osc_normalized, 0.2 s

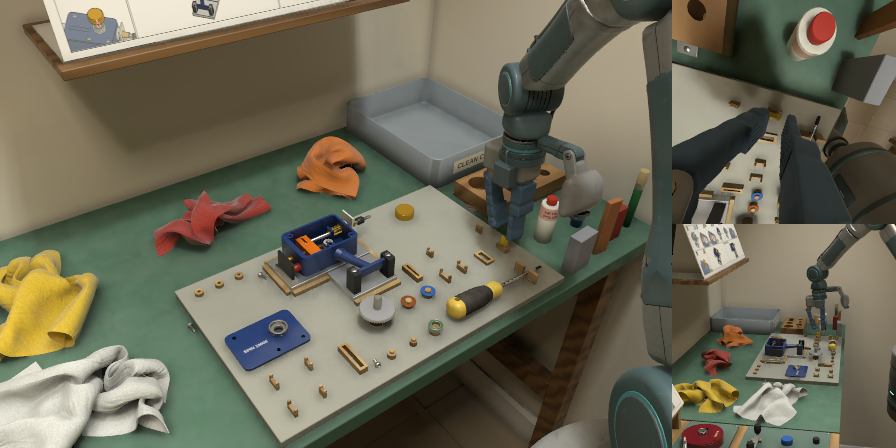R 428 -328 63, -10 2 -100, -99 12 10, 20. Base. Camera 13 436 695, 59 -53 -60, -66 -75 0

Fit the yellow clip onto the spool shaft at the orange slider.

[-0.004, -0.003, -0.003, 0.008, -0.001, 0.001, 0.56, 0.000, 0.000, 0.000]
